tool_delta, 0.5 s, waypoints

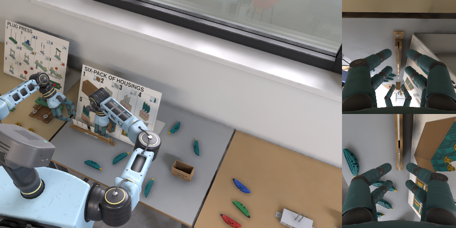R -274 1195 893, 0 100 -1, 45 1 89, 25, tips 19 -20 131, 19 20 131, -19 21 131, -19 -20 131. L -472 1211 991, 45 87 -22, 44 0 90, 25, tips 19 20 131, 19 -21 131, -19 -21 131, -19 20 131. Base. Camera 1290, 2 77 64, 100 -2 0

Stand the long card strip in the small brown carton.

R499500502500501499501t500500500i500500500m500500500r500500500 L498499500500500500501t500500500i500500499m500500499r500500500 B500500500
